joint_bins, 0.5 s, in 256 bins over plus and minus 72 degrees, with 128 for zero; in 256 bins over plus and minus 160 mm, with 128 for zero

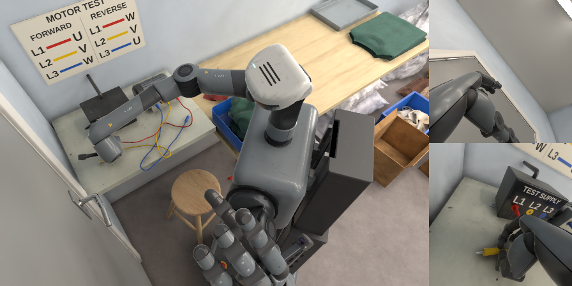R joints 79 21 -77 61 -134 90 -56, 650 -6 2, 18 10 -98, 47 -88 0, 0, tips 15 37 107, 24 51 109, 6 45 64, -14 43 56. L joints -31 39 117 140 -84 8 -117, 93 334 682, 72 -38 58, 36 -52 -78, 96, tips 17 13 122, 29 -106 123, 6 -107 125, -18 -107 121. Torso joints 656. Base. Camera 61 448 986, 18 -53 -83, -95 -31 -1

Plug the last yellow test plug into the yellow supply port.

129 124 142 111 145 147 142 0 128 123 130 129 131 131 128 128 129 128 127 130 128 128 128 128 128 128 128 255 128 128 128 128 128 128 128 128 128 128 128 128 128 128 128 128
